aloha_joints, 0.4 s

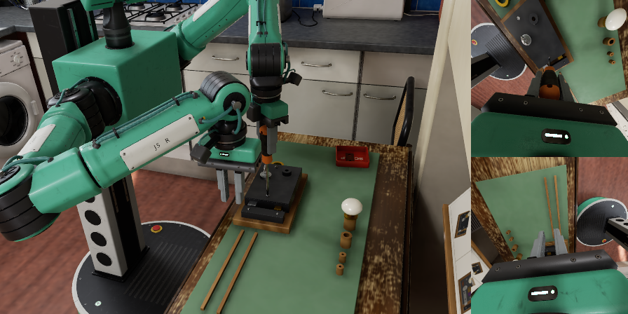R joints 101 66 -80 109 100 -107 -47, 517 -373 973, 1 0 -100, -100 -4 -1, 19. L joints 128 -5 -115 83 133 -72 121, 518 -142 960, 0 -1 -100, 75 -66 1, 31. Torso joints 474. Base. Camera 785 -1013 1469, -32 80 -51, 94 35 -5
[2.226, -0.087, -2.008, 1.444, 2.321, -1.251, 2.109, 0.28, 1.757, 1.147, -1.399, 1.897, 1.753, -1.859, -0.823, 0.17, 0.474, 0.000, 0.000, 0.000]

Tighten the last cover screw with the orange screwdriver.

[2.109, -0.043, -1.869, 1.445, 2.156, -1.348, 1.267, 0.00, 1.760, 1.146, -1.397, 1.894, 1.755, -1.862, -0.824, 0.17, 0.472, 0.000, 0.000, 0.000]
